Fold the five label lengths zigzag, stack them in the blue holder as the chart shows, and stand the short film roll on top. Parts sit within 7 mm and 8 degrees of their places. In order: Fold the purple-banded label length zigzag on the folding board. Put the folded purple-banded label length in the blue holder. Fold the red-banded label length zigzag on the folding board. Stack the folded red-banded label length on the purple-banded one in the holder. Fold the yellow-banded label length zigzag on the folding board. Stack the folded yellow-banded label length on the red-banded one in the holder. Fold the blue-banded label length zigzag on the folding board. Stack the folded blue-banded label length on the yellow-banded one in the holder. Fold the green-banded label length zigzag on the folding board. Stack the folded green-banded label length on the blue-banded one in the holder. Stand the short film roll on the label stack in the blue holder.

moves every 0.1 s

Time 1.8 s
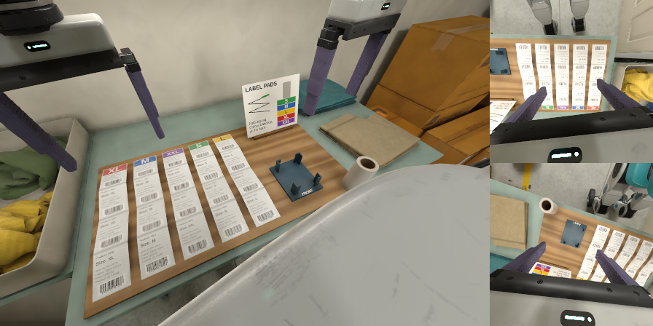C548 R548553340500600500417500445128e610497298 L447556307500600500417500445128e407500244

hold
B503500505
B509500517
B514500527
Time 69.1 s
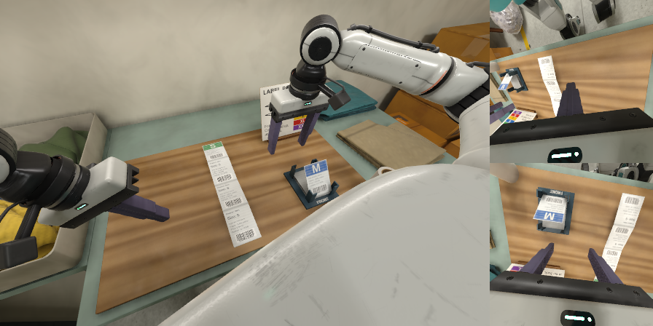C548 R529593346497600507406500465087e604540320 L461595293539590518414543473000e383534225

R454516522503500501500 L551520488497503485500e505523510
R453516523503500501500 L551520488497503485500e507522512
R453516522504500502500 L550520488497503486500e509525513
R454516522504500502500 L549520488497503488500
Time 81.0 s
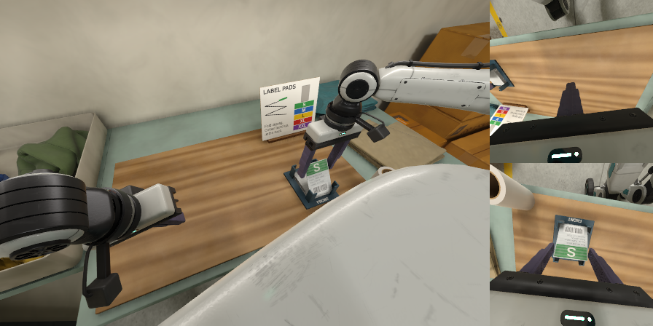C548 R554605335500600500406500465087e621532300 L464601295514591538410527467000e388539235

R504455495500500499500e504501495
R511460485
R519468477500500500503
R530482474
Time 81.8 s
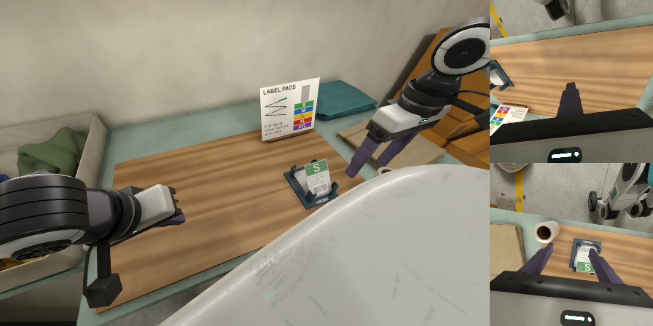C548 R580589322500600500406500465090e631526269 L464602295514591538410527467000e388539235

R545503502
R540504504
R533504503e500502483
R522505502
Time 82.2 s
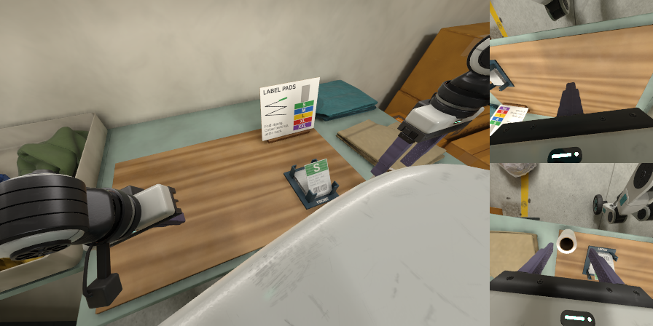C548 R596591323500600500406500465090e631524257 L464602295514591538410527467000e388539235

R514506501
R507505501
hold
R500500500
hold
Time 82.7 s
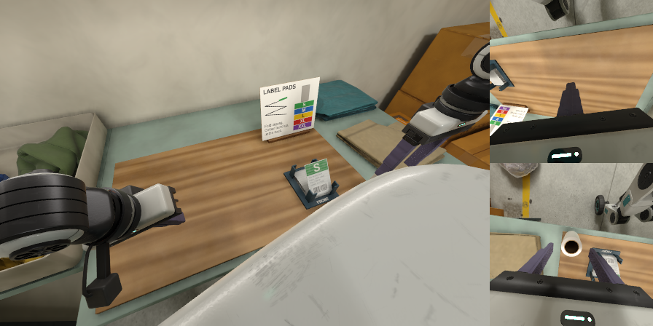C548 R599592324500600500406500465090e631525256 L464601295514591538410527467000e388539235

hold
R500508500
R499517500
R499524500
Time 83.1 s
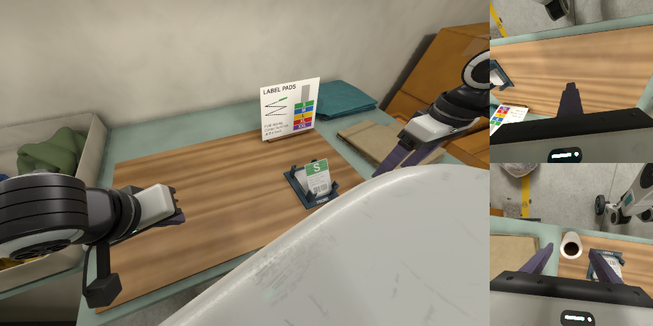C548 R599597324500600500406500466090e631525256 L464601295514591538410527467000e388539235

R500528500
R500529500e501504503
R500526500e501505503
R500521500
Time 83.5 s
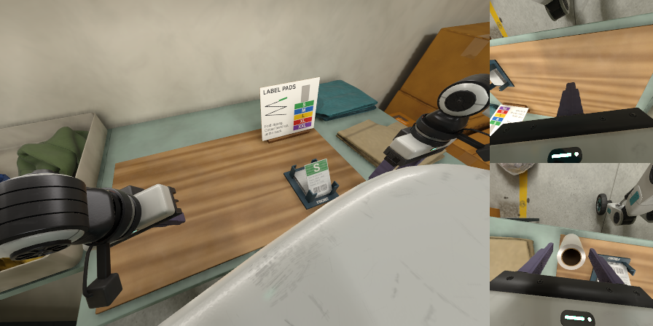C548 R599609324500600500406500465090e631526257 L464602295514591538410527467000e388539235

R500515500
R500508500
hold
hold
R500499500500500500463
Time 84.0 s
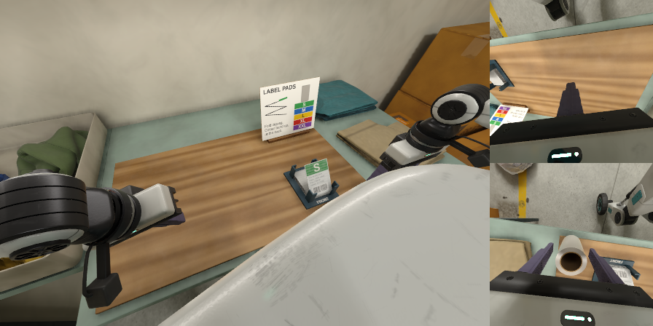C548 R599612323500600500406500466090e631526258 L464601295514591538410527467000e388539235

hold
hold
hold
hold
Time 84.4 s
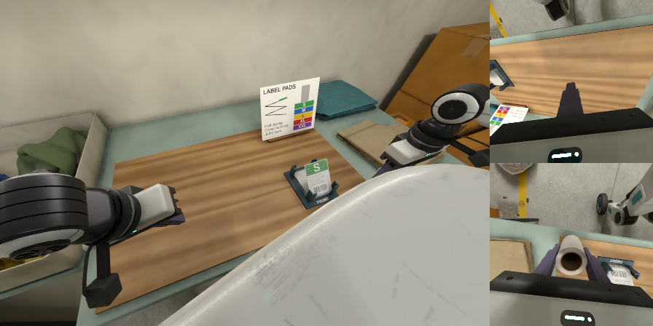C548 R599612323500600500406500466057e631526258 L464601295514591538410527467000e388539235

hold
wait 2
R499492501
R496483501
R489475500
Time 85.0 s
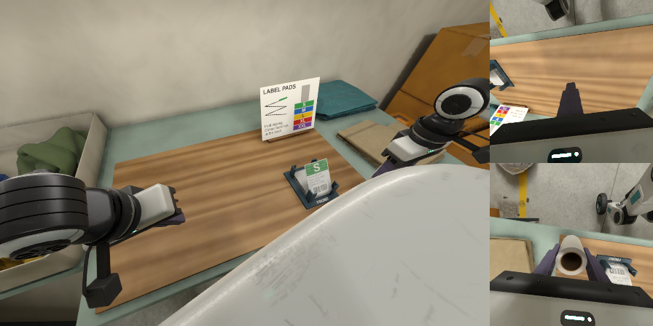C548 R598608324500600500406500466058e631526258 L464601295514591538410527467000e388539235

R480471502
R467471503e501504519
R458473504e500506530
R452475505e497506541
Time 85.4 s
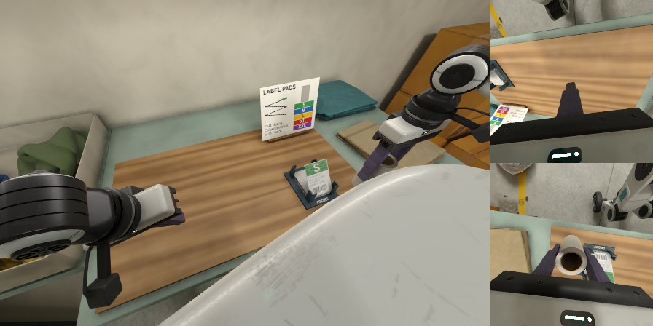C548 R585596325501600500406501466058e631526266 L464602295514591538410527467000e388539235

R451477505e494507547
R452479506e490508550
R456482506e486510550
R463487508
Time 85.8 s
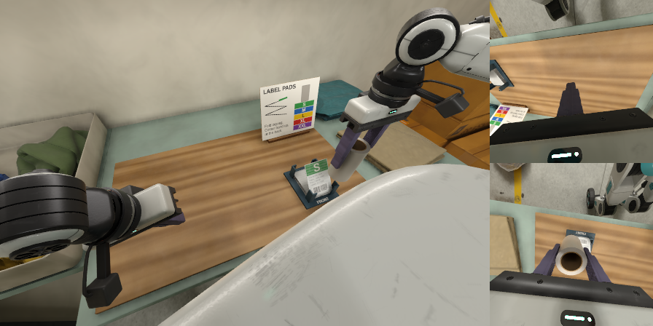C548 R564587327501600500406501465058e627530288 L464601295514591538410527467000e388538235

R471492511
R481502513
R490511514
R496518510
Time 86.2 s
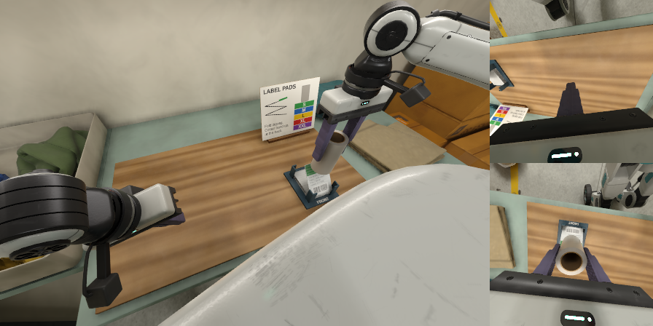C548 R555587333501600500406500466058e621533300 L464601295514591538410527467000e388538235

R499521503
R500516500
R500509500
R500503500
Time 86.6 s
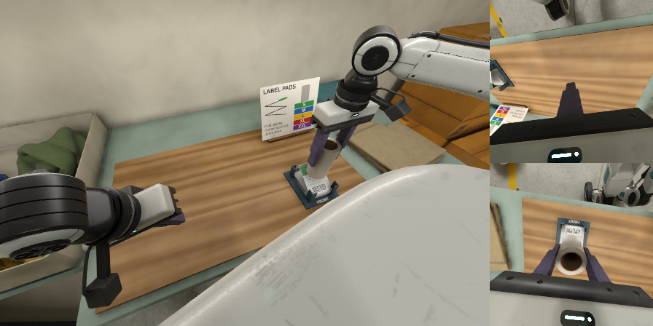C548 R555594334500600500406500466058e621533300 L464601295514591538410527467000e388539235

hold
hold
R500507500
R500515500
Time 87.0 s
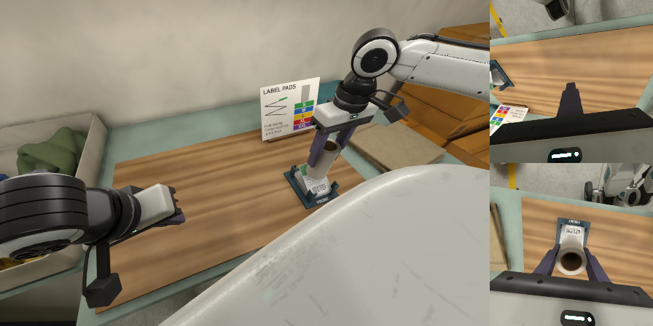C548 R555596334500600500406500466058e621533300 L464601295514591538410527467000e388539235

R500519499
R500520499
R500518500
R500513500501500500532
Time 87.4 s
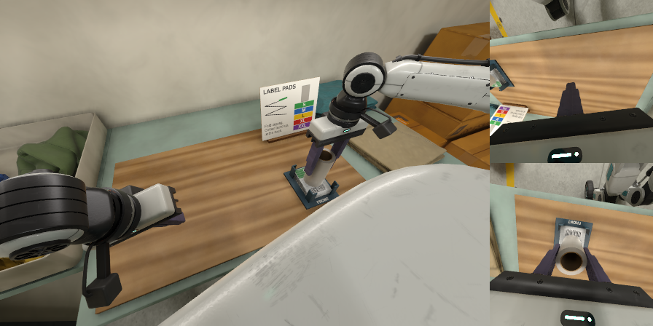C548 R555604333501600500406500465058e621532299 L464601295514591538410527467000e388539235

R500506500
R500501500500500500500
R500500500
hold
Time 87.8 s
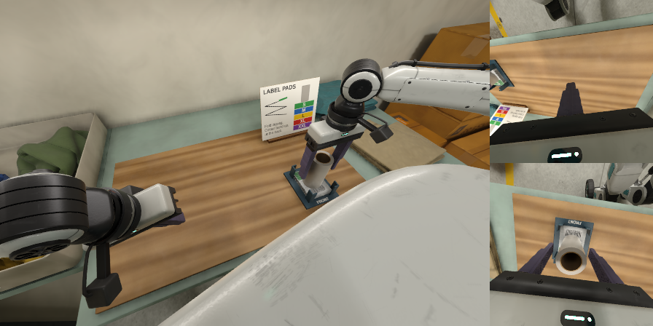C548 R555606334501600500406501465090e621532299 L464601295514591538410527467000e388539235

hold
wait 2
R501491500 L500500500500500500540
R501480500 L500500500500500500540
R500470500 L500500500500500500540
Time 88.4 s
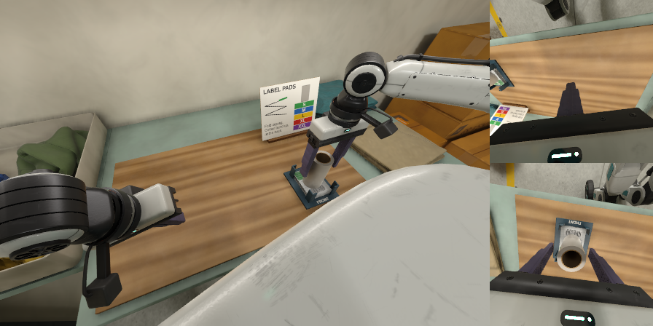C548 R555602333500600501406501465090e622532299 L464601295514591538410527467000e388539235

R499464499 L500500500500500500540
R499460496502500501500 L500500500500500500540
R499459490504500502500 L500500500500500500540
R498468481506500502500 L500500499500500500531
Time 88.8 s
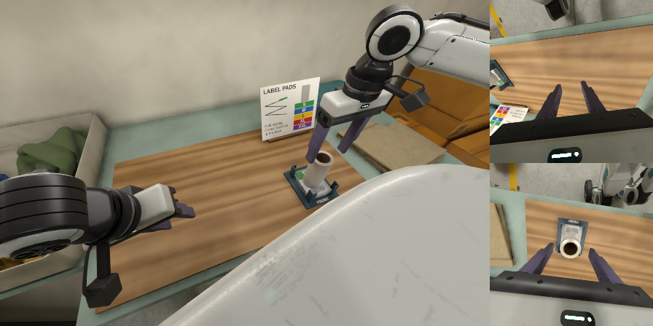C548 R555585331499600504406500465090e622532297 L464601295514591538410527467059e388539235

R496479474507500503500e508500484
R496487476506500503500 L500500500
R497492482504500502500
R498496490
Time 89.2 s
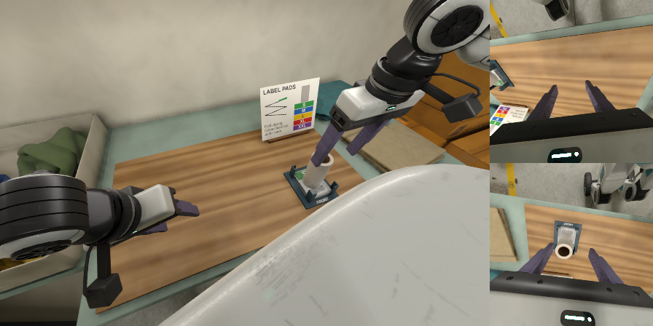C548 R553578322495599514406500466090e625532291 L464602295514591538410527467071e388539235

hold
hold
hold
hold
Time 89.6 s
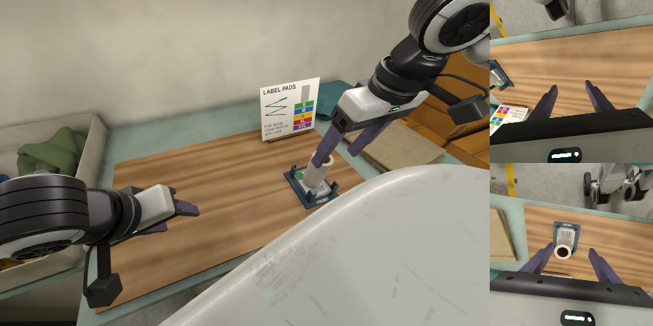C548 R553578321495599513406500465090e625532291 L464602295514591538410527467071e388539235

hold
hold
hold
hold
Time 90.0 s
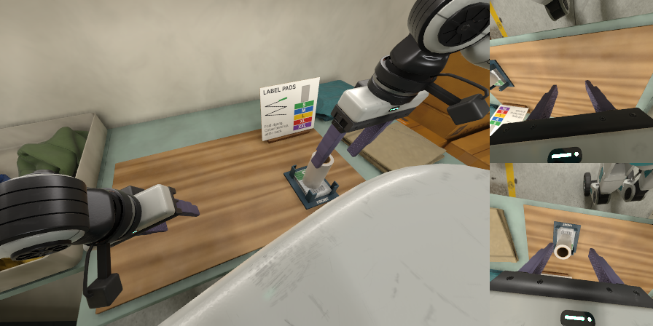C548 R553578321495599513406500465090e625532291 L464602295514591538410527467071e388539235

hold
hold
hold
hold
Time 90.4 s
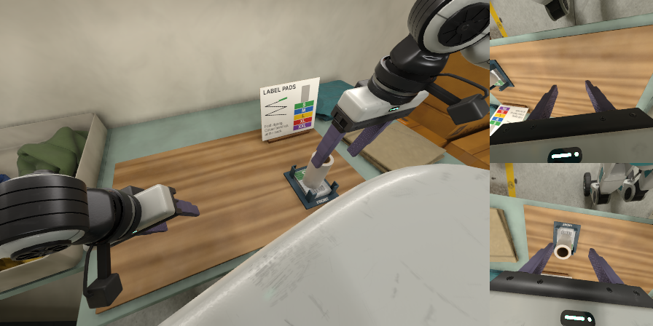C548 R553578321495599513406500465090e625532291 L464602295514591538410527467071e388539235

done
